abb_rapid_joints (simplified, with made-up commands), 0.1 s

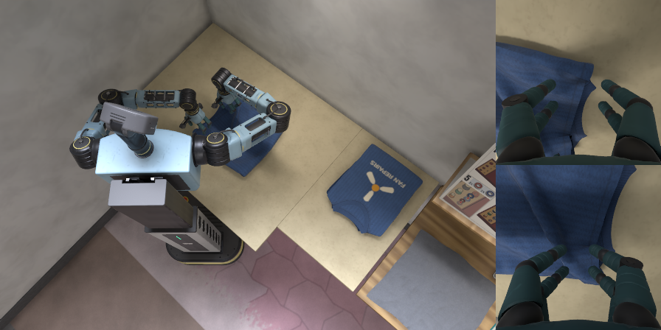R joints 60 56 -77 110 72 -86 -1, 423 -224 84, -4 0 -100, 59 81 -3, 30, tips 18 -24 131, 19 23 131, -19 23 131, -19 -23 131. L joints 68 3 -94 91 71 -84 -36, 340 -86 66, -6 -2 -100, 59 81 -5, 63, tips 19 40 131, 19 -40 131, -19 -40 131, -19 40 131. Torso joints 721. Base. Camera -432 -468 1700, 33 9 -94, 1 -100 -9
T_ROB_R: MoveAbsJ [60.3,55.6,-77.3,109.6,72.1,-85.8,-0.8], v10, fine, tool0;
T_ROB_R: g_MoveTo 30.3;
T_ROB_R: Set_thumb [18.5,-23.8,131.2];
T_ROB_R: Set_index [18.6,22.8,130.6];
T_ROB_R: Set_middle [-18.6,23.0,130.6];
T_ROB_R: Set_ring [-18.6,-22.6,130.8];
T_ROB_L: MoveAbsJ [67.7,3.0,-94.3,91.0,71.0,-83.9,-36.4], v10, fine, tool0;
T_ROB_L: g_MoveTo 63.3;
T_ROB_L: Set_thumb [18.8,39.8,131.2];
T_ROB_L: Set_index [18.6,-39.7,131.2];
T_ROB_L: Set_middle [-18.6,-39.7,131.1];
T_ROB_L: Set_ring [-18.6,39.7,130.9];
Set_torso [720.8];
Set_base [0.0,0.0,0.0];

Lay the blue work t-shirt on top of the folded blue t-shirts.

T_ROB_R: MoveAbsJ [58.3,58.2,-77.1,113.7,69.5,-83.7,7.9], v200, fine, tool0;
T_ROB_R: g_MoveTo 30.4;
T_ROB_R: Set_thumb [18.5,-22.8,131.4];
T_ROB_R: Set_index [18.6,24.3,130.9];
T_ROB_R: Set_middle [-18.6,23.5,131.1];
T_ROB_R: Set_ring [-18.6,-23.2,131.4];
T_ROB_L: MoveAbsJ [68.8,1.6,-96.6,90.9,69.9,-82.5,-41.4], v100, fine, tool0;
T_ROB_L: g_MoveTo 63.4;
T_ROB_L: Set_thumb [18.8,39.6,131.2];
T_ROB_L: Set_index [18.6,-39.4,131.2];
T_ROB_L: Set_middle [-18.6,-39.4,131.1];
T_ROB_L: Set_ring [-18.6,39.9,130.9];
Set_base [0.1,0.1,0.0];
